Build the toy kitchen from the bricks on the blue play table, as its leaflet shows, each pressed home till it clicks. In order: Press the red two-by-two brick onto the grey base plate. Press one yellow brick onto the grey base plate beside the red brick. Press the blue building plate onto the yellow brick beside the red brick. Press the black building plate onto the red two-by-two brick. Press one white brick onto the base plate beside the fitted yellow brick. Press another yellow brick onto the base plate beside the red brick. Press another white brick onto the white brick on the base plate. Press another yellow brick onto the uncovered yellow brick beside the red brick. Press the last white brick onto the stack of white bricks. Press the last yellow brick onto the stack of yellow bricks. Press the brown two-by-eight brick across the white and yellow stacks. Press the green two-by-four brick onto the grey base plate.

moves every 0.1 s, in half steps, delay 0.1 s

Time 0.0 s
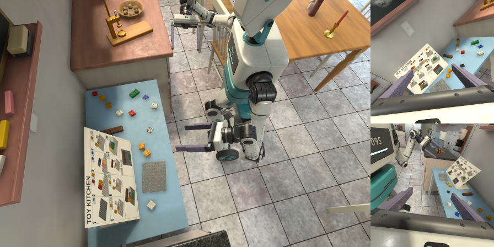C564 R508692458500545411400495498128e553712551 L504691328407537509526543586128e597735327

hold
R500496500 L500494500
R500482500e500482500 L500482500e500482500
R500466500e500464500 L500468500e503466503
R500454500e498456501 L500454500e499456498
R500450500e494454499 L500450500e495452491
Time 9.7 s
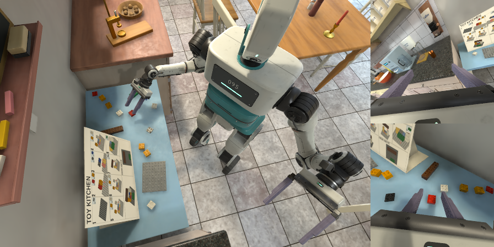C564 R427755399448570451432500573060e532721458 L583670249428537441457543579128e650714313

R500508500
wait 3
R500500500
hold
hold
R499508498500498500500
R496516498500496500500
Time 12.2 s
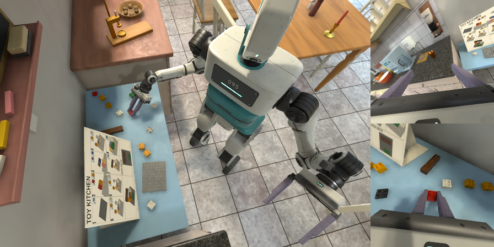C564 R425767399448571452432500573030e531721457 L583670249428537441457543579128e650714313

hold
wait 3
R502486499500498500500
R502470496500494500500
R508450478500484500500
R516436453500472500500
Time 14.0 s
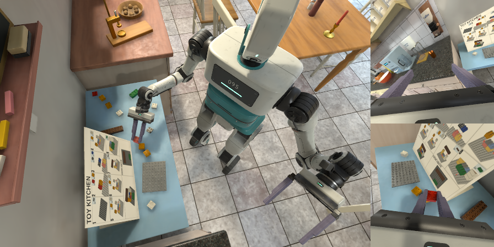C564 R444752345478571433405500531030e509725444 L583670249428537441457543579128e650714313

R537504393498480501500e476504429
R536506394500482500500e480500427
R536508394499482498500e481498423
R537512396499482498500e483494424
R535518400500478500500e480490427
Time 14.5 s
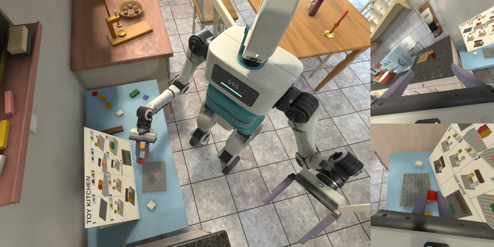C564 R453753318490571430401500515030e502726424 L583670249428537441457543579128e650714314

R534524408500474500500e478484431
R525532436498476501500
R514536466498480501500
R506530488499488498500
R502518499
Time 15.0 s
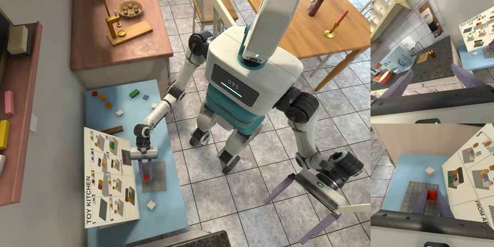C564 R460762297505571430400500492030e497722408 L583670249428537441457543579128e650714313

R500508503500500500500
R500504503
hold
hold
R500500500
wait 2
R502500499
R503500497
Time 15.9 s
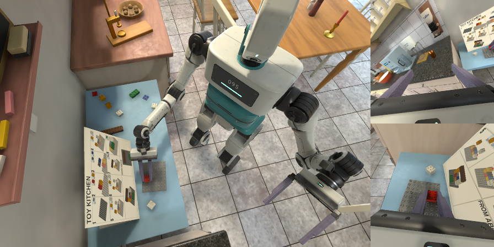C564 R461763297506571430400500492030e496722408 L583670249428537441457543579128e650714313

R503502497
hold
R501504502
R501506502
R500508500
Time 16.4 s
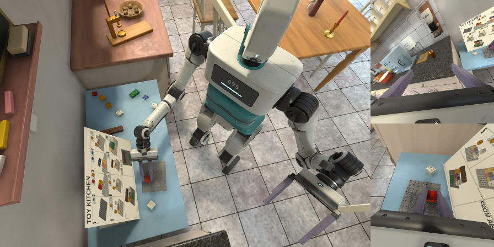C564 R461764297506571430400500492030e497722408 L583670249428537441457543579128e650714313

R500512500
R500516500503500500500
R500520500
R500518503
R500518503
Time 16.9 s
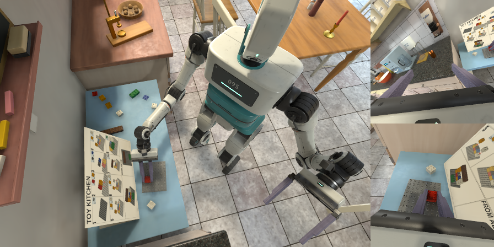C564 R461765297506571429400500492030e497722408 L583670249428537441457543579128e649714313

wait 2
R500510503
R500502503500500500516
hold
R500500503
hold
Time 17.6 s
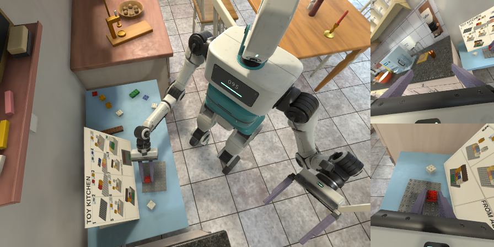C564 R461765297506570429400500491046e497722408 L583670249428537441457543579128e650714313

hold
R500500500
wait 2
R500486500
R498470504
R491458528
R484456557500500500514e494504541
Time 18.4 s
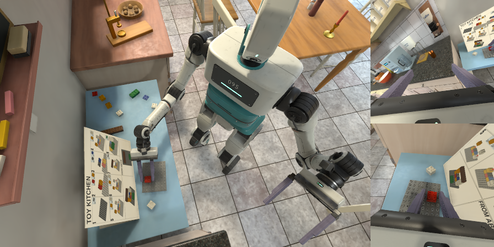C564 R461762297506570429400500492046e496722409 L583670249428537441457543579128e650714313

R475468584e495506561
R471484601e495504576
R468494608e495500583
R470498606e497496582
R469504605e499492578
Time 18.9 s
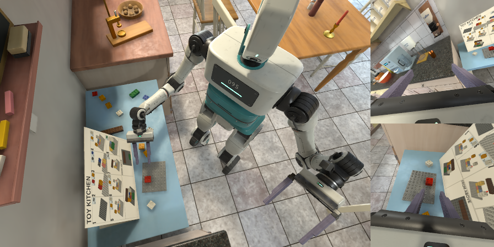C564 R454755320506570429400500492060e495723427 L583670249428537441457543579128e649714314

R471510598502498499500e502490570
R478518574
R485524548
R492522525
R498516507
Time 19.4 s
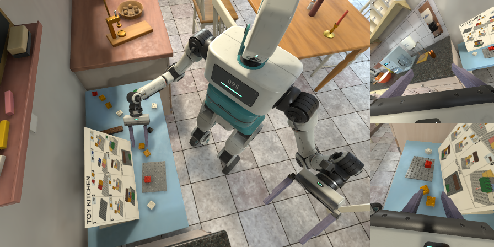C564 R448758343506571430400500491060e496721443 L583670249428537441457543579128e649714313

R500510500
hold
hold
hold
R503514497
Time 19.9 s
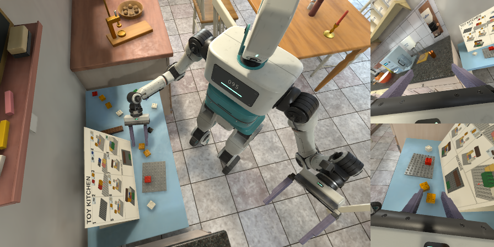C564 R447760344506571430400500491060e496721444 L583670249428537441457543579128e650714313

R505526496
R503530497
R502524499
R500514500
hold
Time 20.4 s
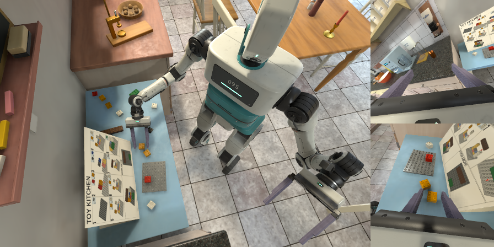C564 R448766343507571430400500491060e498722443 L583670249428537441457543579128e650714313

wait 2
R500500500500500500460
R500500500500500500460
R500500500500500500460
R500500500500500500460
R500500500500500500469
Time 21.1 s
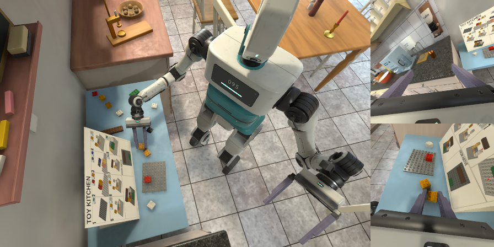C564 R448766343507571430400500491031e498722443 L583670249428537441457543579128e650714313

hold
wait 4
R500486500
R502468496
R505448478e493500488
R515434455e488502469
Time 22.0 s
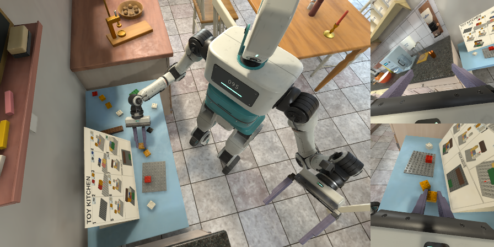C564 R448764343506571430400500491030e497721443 L583670249428537441457543579128e650714313

R525442429500500500500e486504450
R531460408e487506433
R533478397e494506423
R534494396e500504420
R533518404e509504428
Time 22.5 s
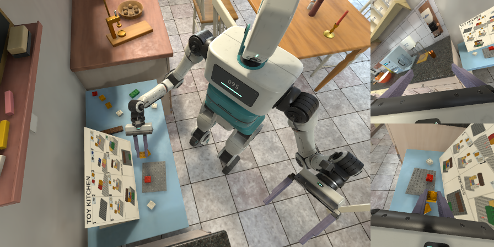C564 R454751326506571430400500491030e494722428 L583670249428537441457543579128e650714314

R527540419
R517550451
R506550482
R502540499
R500524503
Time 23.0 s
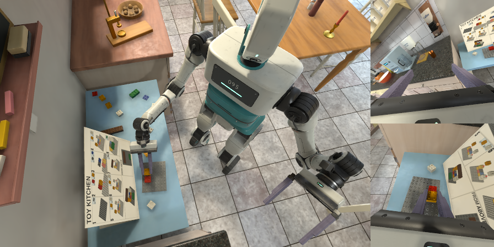C564 R460760305506571430400500491030e496723415 L583670249428537441457543579128e650714313

hold
R498502501
hold
hold
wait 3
R500500497500502500500
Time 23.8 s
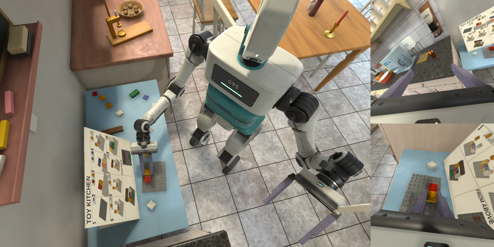C564 R460763305506571430400500491030e496723416 L583670249428537441457543579128e650714313

R501502494
R501502494
R499502498
R500504500
R500506500
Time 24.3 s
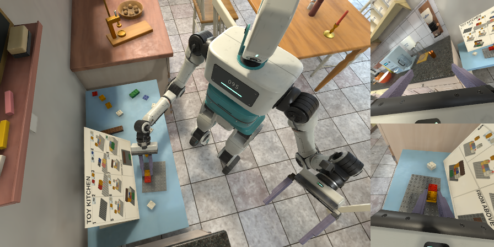C564 R460763304506571430400500492030e497723415 L583670249428537441457543579128e650714313

R500508500
R500512500
R500518500503500500500
R501522502
R501520502
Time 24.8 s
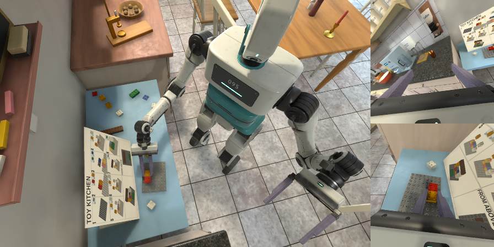C564 R460765304506570429400500492030e497723415 L583670249428537441457543579128e650714313

hold
hold
R501510504
R501502504500500500516
hold
R501500502
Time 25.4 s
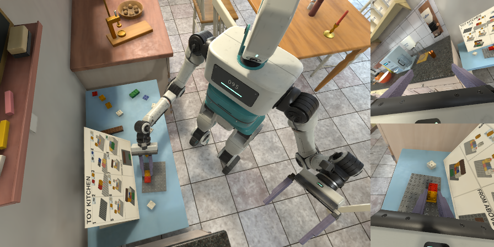C564 R460765304506570429400500492030e497723415 L583670249428537441457543579128e650714313

hold
hold
hold
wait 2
R500486500
R498468501500502500500e502500496
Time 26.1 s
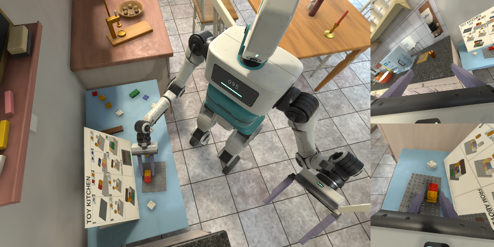C564 R460765304506571429400500492046e497723415 L583670249428537441457543579128e650714313

R496444514504506499500
R494428531507512499514
R489432560508516501500
R489448588508516501500e506506552
R486468604507514499500e510506567
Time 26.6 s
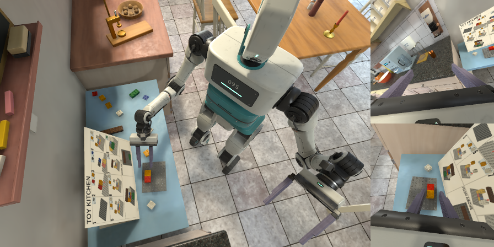C564 R459749314499574433400500502046e496723419 L583670249428537441457543579128e649714313

R485482609507512499500e512502575
R485492612506510498500e514496581
R487498611506510498500e518492583
R485502612506510498500e524490584
R485504612507510499500e528486580
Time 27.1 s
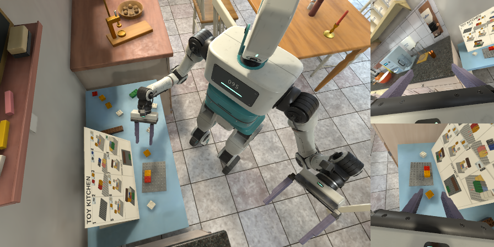C564 R455744344492578438401500513060e500723440 L583670249428537441457543579128e649714313

R485504612507512499500e531482577
R486502614507512499500e536480574
R486502614506512498500e538478567
R485502612506512498500e540476560
R483504613507512499500e541474554
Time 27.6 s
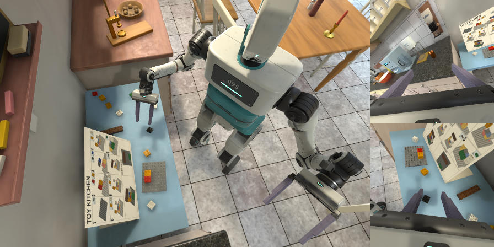C564 R452745372486581443403500523060e510718460 L583670249428537441457543579128e650714313

R483504613507512499500e543474547
R485504612506512498500e543474540
R485506612506510498500e542474536
R487512611506510498500e539476530
R487520608506512498500e537480524
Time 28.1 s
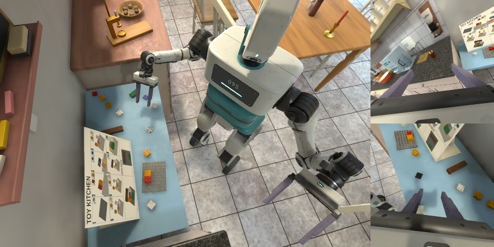C564 R447746406481584449406500534060e522711473 L583670249428537441457543579128e649714313

R487536602507514497500e534486516
R489550591509516495500
R490552562507514497500
R494548531506512498500
R499536511
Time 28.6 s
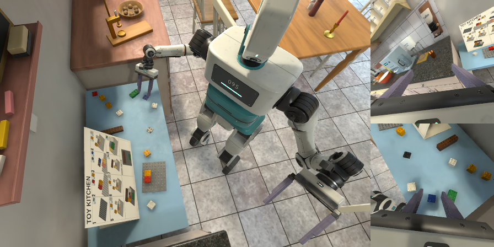C564 R444757429478587457411501546060e531708477 L583670249428537441457543579128e650714313

R500520503503502500500
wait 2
R500500500
hold
R500502500
R502508499
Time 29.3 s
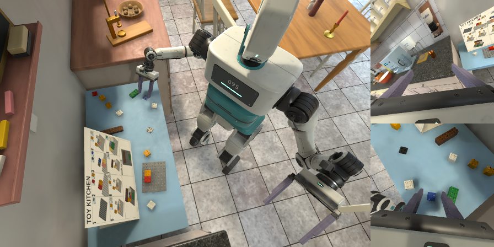C564 R444761430478588459412500547060e532709476 L583670249428537441457543579128e650714313

R500518497500502500500
R499528498
R500534500
R500530500
R499518498
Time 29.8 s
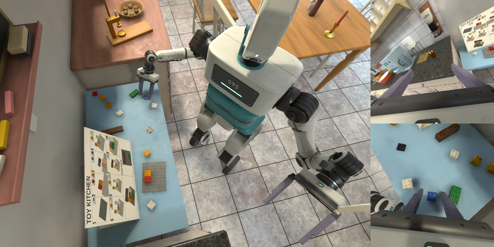C564 R444767430477588459412500548060e533710474 L583670249428537441457543579128e650714313

R500508500
hold
R500500500
hold
R500500500500500500460
R500500500500500500460
R500500500500500500460
hold
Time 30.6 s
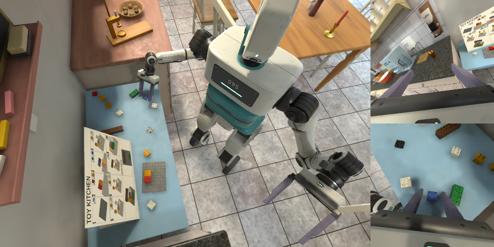C564 R444769430477588459412500548060e533711474 L583670249428537441457543579128e650714313

hold
R500500500500500500460
R500500500500500500490
R500500500500500500490
R500500500500500500490
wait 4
R500486500
R500468497500498500500e497498503
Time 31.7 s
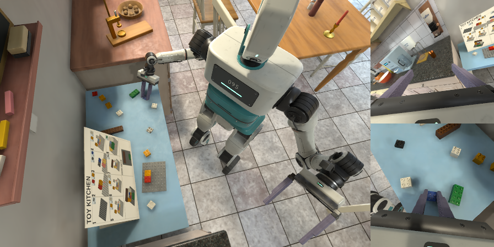C564 R444769430477588459412500548031e533710474 L583670249428537441457543579128e650714313

R503444485500492500500
R505424468500486500500
R509428441500482500500
R512442413499482498500
R513462398500484500500
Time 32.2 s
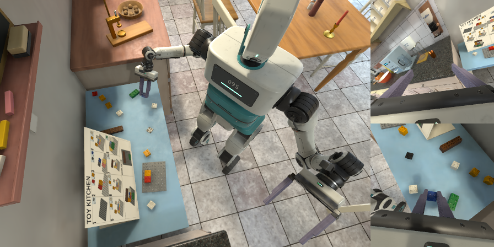C564 R445754422481588457408499540031e528708477 L583670249428537441457543579128e650714313

R514478393500486500500e444518475
R515490391499488498500e446524464
R513498389499488498500
R513502389498488501500
R515504391498488501500
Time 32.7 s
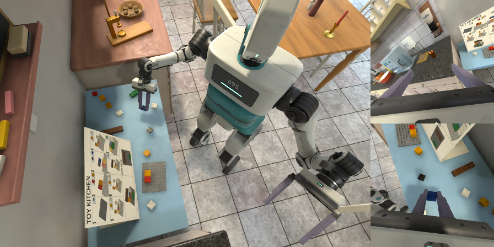C564 R449748396487589456404500529031e511713470 L583670249428537441457543579128e650714313

R515504391497488500500e447524435
R513504389499488498500e450524425
R515504388500488500500e455520421
R515504391498488501500e461516416
R515504391497488500500e468514413
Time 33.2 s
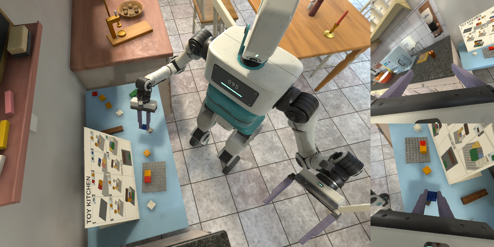C564 R453749363492589455401500517030e496718451 L583670249428537441457543579128e650714313

R513504389497488500500e473508409
R515504388500488500500e477504408
R516506389500490500500e483500406
R515508391497492500500e490496408
R515512391497490500500e494492410
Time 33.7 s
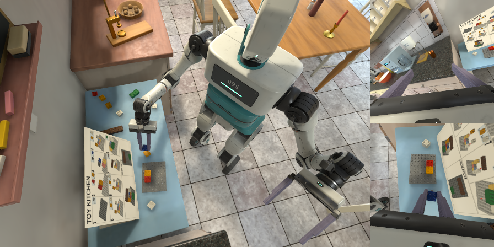C564 R456750335497589454400500506030e488720426 L583670249428537441457543579128e650714313

R514518393498488501500e497486413
R514524402498486501500e499484422
R509532431497488500500
R506538462497490500500
R504530486497494500500
